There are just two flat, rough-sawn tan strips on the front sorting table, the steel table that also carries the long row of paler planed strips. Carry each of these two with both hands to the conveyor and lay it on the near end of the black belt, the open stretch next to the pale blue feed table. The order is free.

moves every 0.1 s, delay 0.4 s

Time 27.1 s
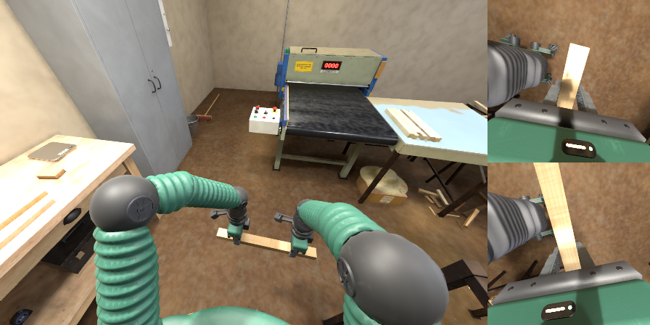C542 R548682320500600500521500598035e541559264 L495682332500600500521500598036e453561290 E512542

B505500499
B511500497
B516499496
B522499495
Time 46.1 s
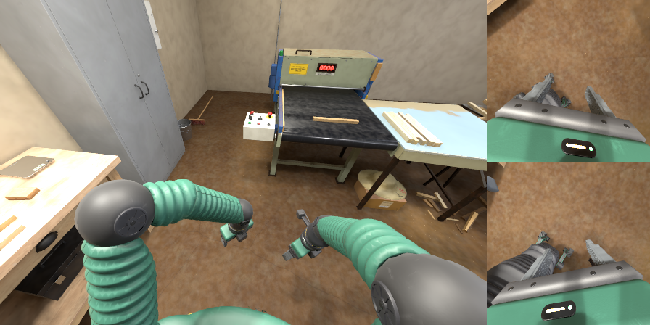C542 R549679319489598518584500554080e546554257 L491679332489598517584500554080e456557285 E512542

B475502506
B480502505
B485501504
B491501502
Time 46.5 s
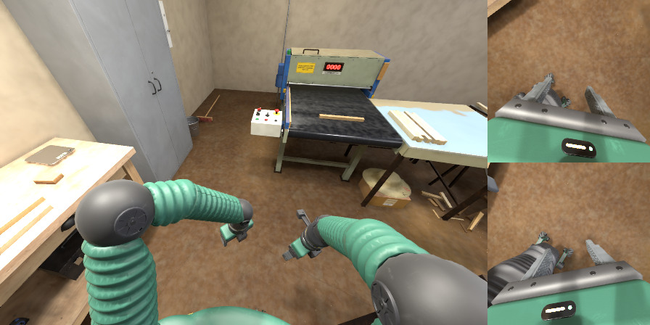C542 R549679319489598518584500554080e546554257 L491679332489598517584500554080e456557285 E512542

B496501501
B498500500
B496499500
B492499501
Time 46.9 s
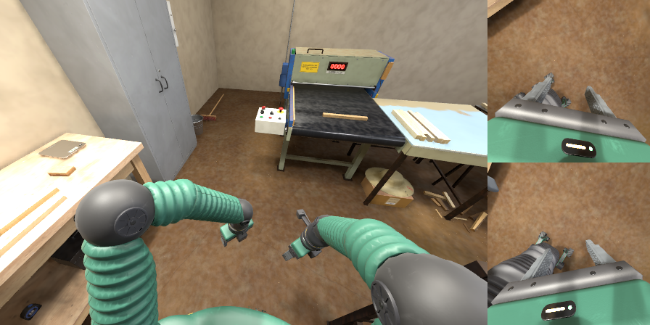C542 R549679319489598518584500554080e545554256 L491679332489598517584500554080e455557284 E512542

B489499501
B486499501
B482499501
B478498502
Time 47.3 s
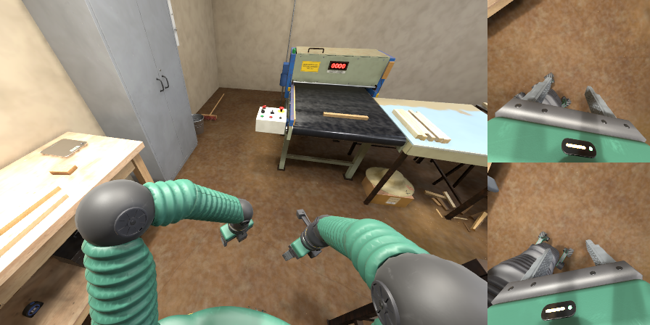C542 R549680319489598517584500554080e545554256 L491680331489598517584500554080e455557284 E512542

B475497503
B472497503
B469497502
B466497503
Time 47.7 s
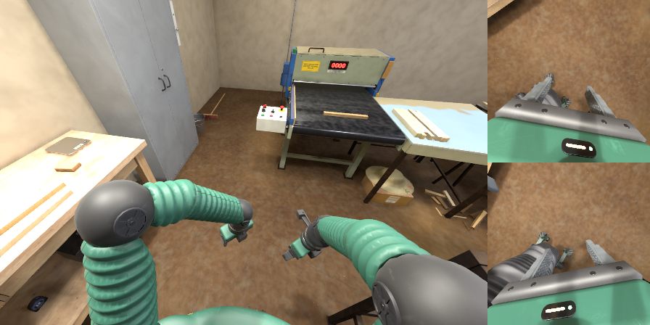C542 R549679319489598518584500554080e545554256 L491679331489598517584500554080e455557284 E512542

B462497504
B459497503
B457496503
B454496504
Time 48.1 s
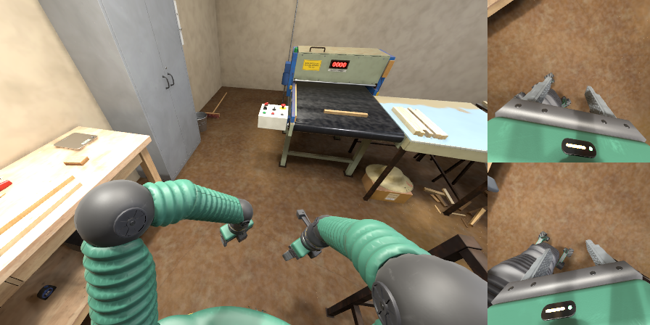C542 R549679319489598518584500554080e545554256 L491679331489598517584500554080e455557284 E512542

B451495505
B448495505
B446495505
B444495505
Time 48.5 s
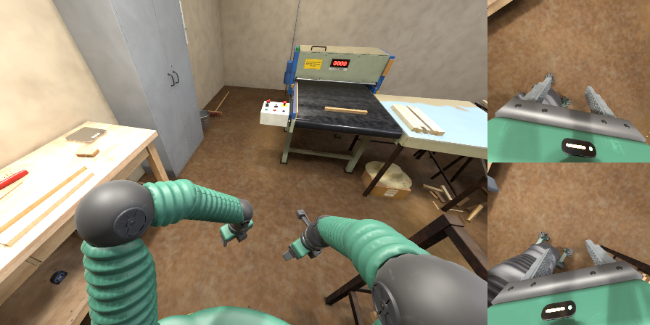C542 R549679319489598518584500554080e545554256 L491679331489598517584500554080e456557284 E512542

B442495505
B439494505
B437494505
B436494506
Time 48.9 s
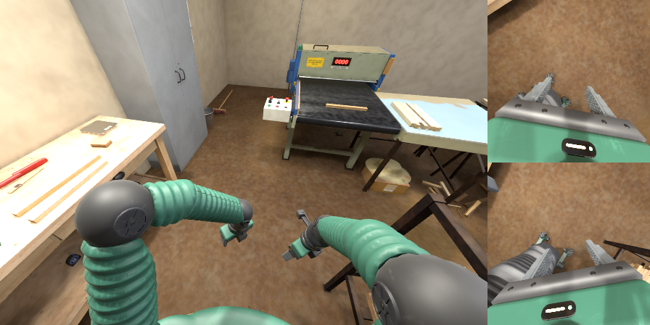C542 R549679319489598518584500554080e545554256 L491679331489598517584500554080e455557284 E512542

B434494506
B433494506
B432494506
B430493506
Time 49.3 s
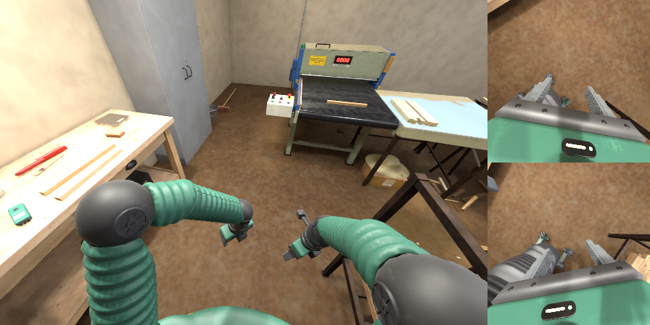C542 R549679319489598517584500554080e545554256 L491679331489598517584500554080e456557284 E512542

B429493506
B428493507
B427493507
B427493506
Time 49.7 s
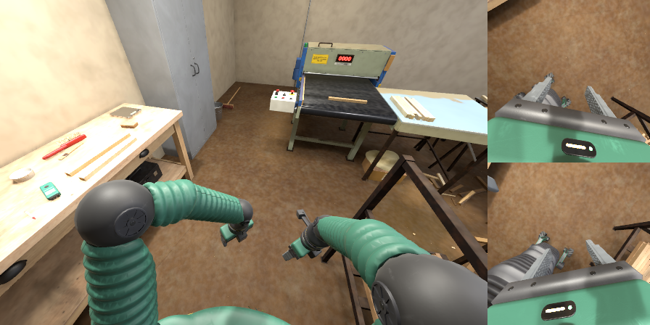C542 R549679319489598518584500554080e545554256 L491679331489598517584500554080e455557284 E512542

B427493506
B426493507
B426493507
B426493506
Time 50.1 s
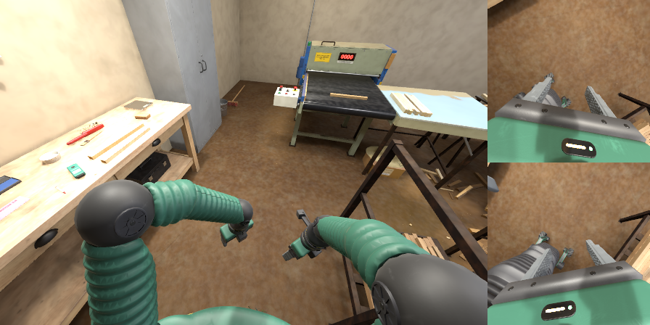C542 R549679319489598518584500554080e545554256 L491679331489598517584500554080e455557284 E512542

B427493506
B427493507
B428493507
B429494506
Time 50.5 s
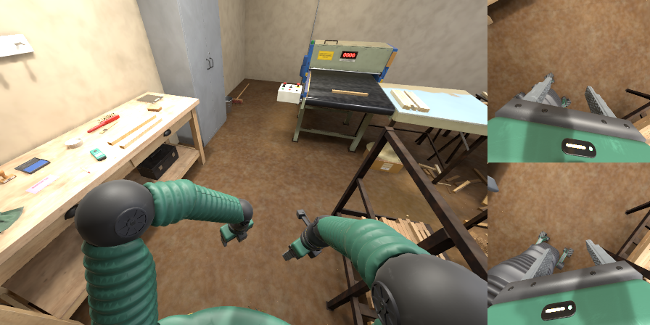C542 R549679319489598518584500554080e545554256 L491679331489598517584500554080e455557284 E512542

B429494506
B430493506
B432493506
B433494506
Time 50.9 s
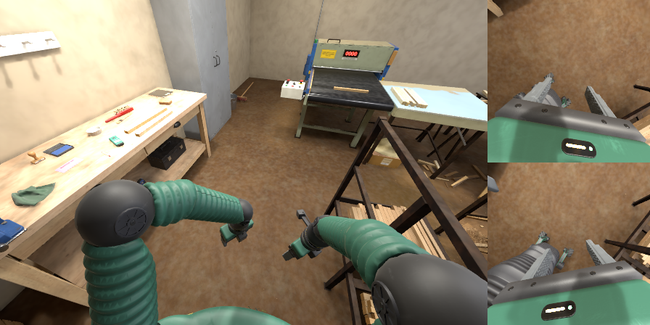C542 R549679319489598518584500554080e545554256 L491679331489598517584500554080e455557284 E512542

B435494506
B437494506
B438494506
B440494505
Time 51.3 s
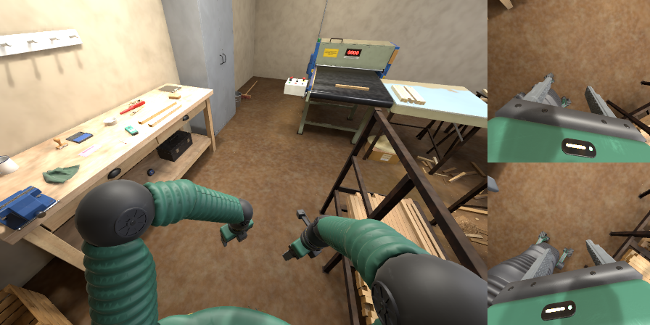C542 R549679319489598518584500554080e545554257 L491679332489598517584500554080e456557285 E512542

B443495505
B445495505
B447495505
B449495504
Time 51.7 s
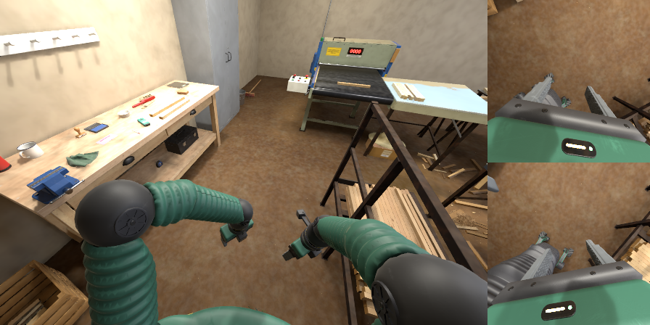C542 R549679319489598518584500554080e545554256 L491679332489598517584500554080e455557284 E512542

B452496504
B455496504
B458496504
B461496504
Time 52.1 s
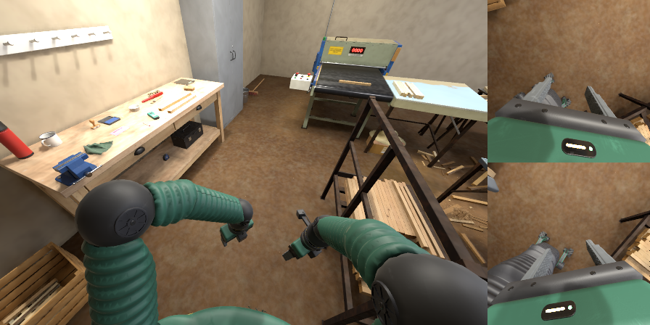C542 R549679319489598518584500554080e545554257 L491679332489598517584500554080e455557285 E512542

B463497503
B466497503
B470497503
B473498502
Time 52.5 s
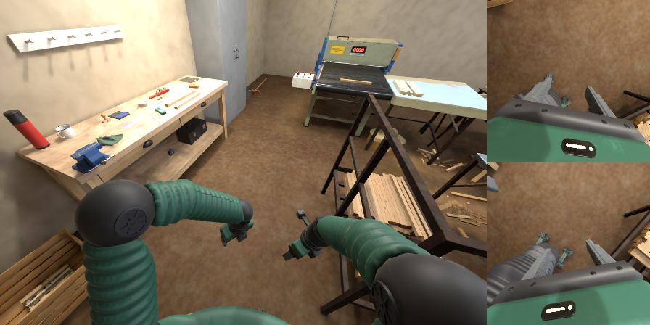C542 R549679319489598518584500554080e545554255 L491679332489598517584500554080e455557282 E512542

B476498502
B480498502
B484498501
B487499501
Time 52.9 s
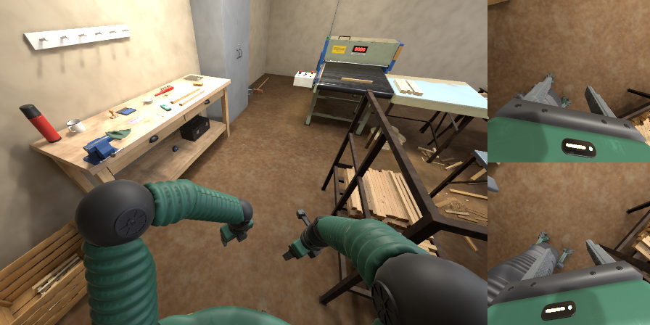C542 R549679319489598518584500554080e545554257 L491679332489598517584500554080e456557285 E512542

B490499501
B493500501
hold
B499498500
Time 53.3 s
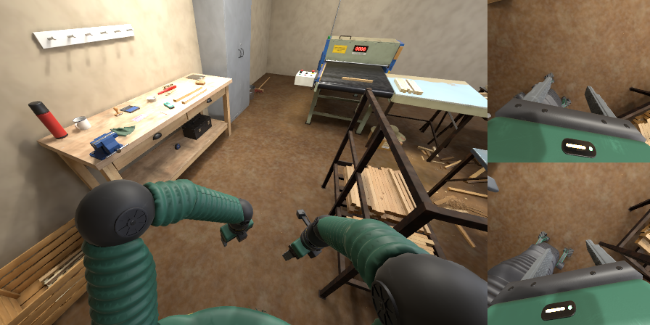C542 R549679319489598518584500554080e545554257 L491679332489598517584500554080e455557285 E512542

B497495499
B494492498
B491488498
B488483498
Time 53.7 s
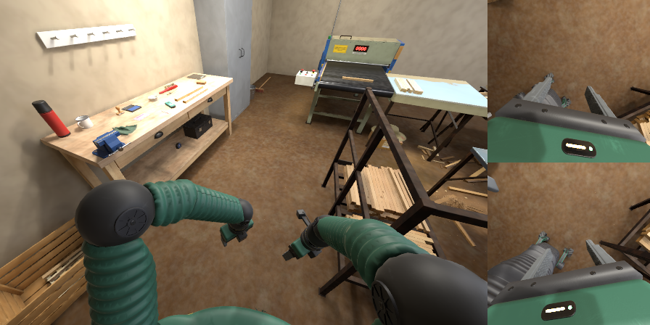C542 R549679319489598518584500554080e545554257 L491679332489598517584500554080e455557285 E512542

B486480497
B483476496
B480473496
B478469495
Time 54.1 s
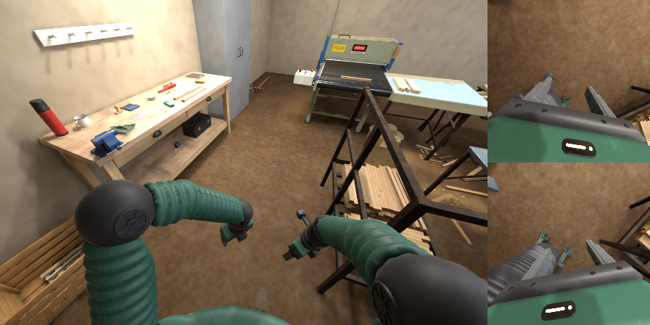C542 R550679318489598517584500554080e546554255 L491679331489598517584500554080e456557283 E512542

B476466494
B473463494
B470460494
B469457493
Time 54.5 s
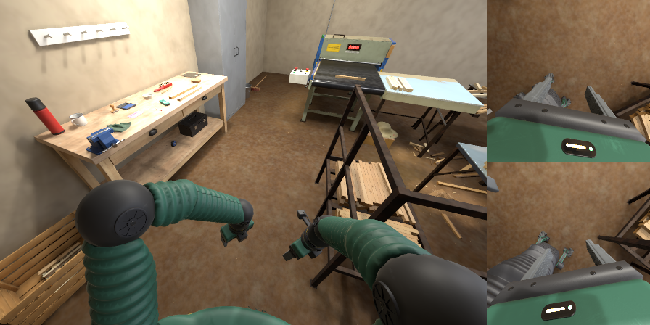C542 R550679318489598517584500554080e546554255 L491679331489598517584500554080e456557283 E512542

B467454493
B465452493
B463450492
B462448491
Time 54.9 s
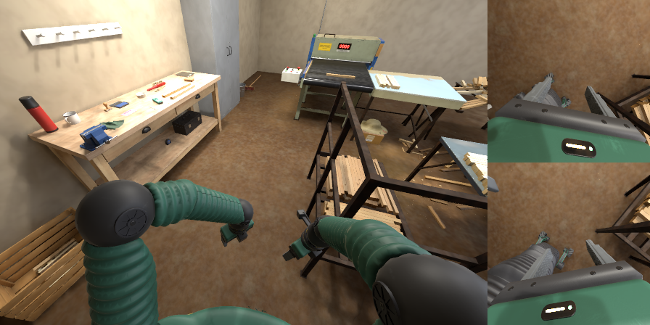C542 R550679318489598517584500554080e546554255 L491679331489598517584500554080e456557284 E512542

B461446491
B460444491
B459443491
B458443491
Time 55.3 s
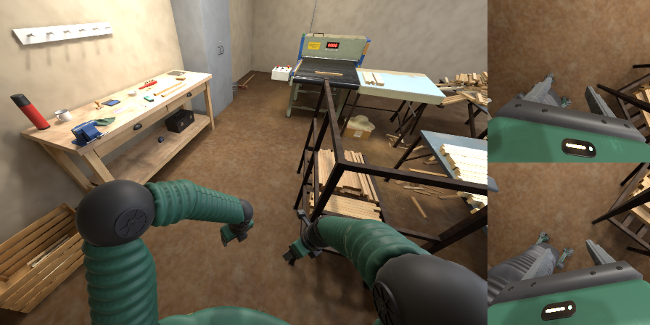C542 R550679319489598518584500554080e546554256 L491679331489598517584500554080e456557284 E512542

B458442491
B458442491
B457442491
B457442491
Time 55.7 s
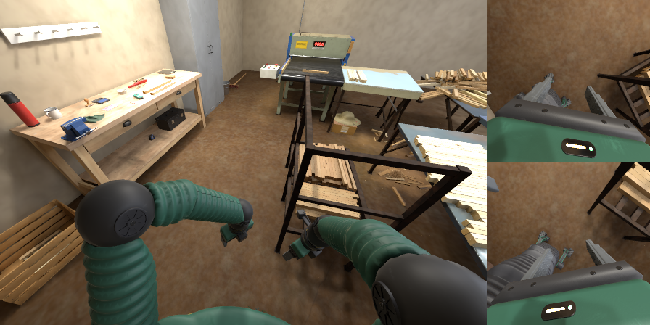C542 R549679319489598518584500554080e546554256 L491679331489598517584500554080e456557284 E512542

B458441491
B458442491
B459444491
B460445491
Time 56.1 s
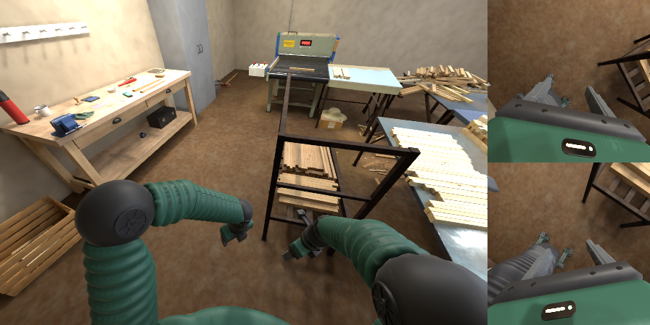C542 R549679319489598518584500554080e545554256 L491679331489598517584500554080e455557284 E512542

B461446491
B462448491
B463450492
B465452493
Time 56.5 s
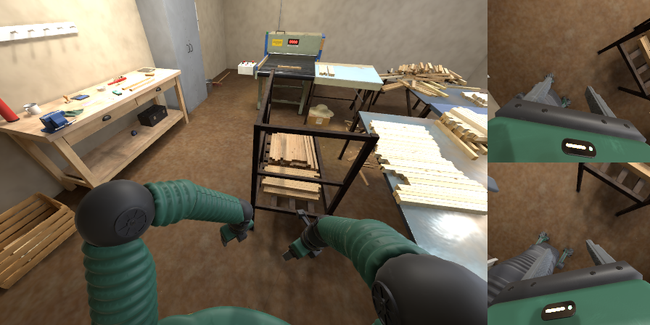C542 R549679319489598518584500554080e545554256 L490679332489598517584500554080e455557284 E512542

B467454493
B469457493
B471460493
B473463494
